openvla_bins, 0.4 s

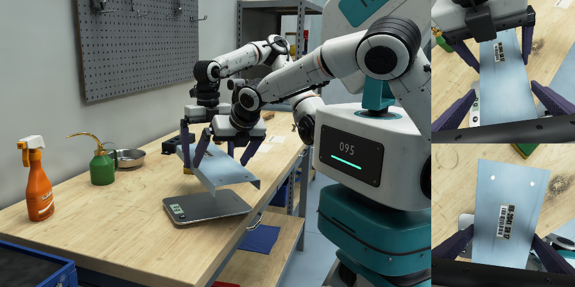R -18 51 1133, 2 97 22, 93 -10 35, 125. L 14 49 1047, -29 61 74, 93 -1 37, 128. Camera 1372, 0 -96 -27

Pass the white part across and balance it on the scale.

128 128 128 128 128 128 229 125 139 142 134 133 112 255
